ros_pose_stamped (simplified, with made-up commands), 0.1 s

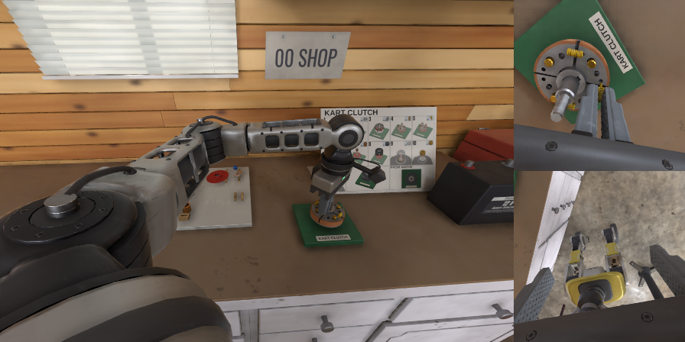R 326 -104 433, 0 0 -100, 0 -100 0, 110. L 471 240 92, 0 0 -100, -99 -11 0, 6. Base. Head 50 33. Camera 97 68 448, 54 64 -54, 77 -64 0
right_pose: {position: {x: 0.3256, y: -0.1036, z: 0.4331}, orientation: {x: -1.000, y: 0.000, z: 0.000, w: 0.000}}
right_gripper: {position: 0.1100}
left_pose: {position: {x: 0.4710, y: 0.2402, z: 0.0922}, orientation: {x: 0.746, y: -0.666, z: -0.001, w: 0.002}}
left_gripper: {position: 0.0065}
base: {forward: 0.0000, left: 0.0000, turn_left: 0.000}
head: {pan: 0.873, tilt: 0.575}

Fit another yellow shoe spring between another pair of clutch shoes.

right_pose: {position: {x: 0.3255, y: -0.1035, z: 0.4331}, orientation: {x: -1.000, y: 0.000, z: 0.000, w: 0.000}}
left_pose: {position: {x: 0.4707, y: 0.2401, z: 0.0894}, orientation: {x: 0.746, y: -0.666, z: -0.001, w: 0.002}}
left_gripper: {position: 0.0005}
base: {forward: -0.0003, left: -0.0001, turn_left: 0.000}
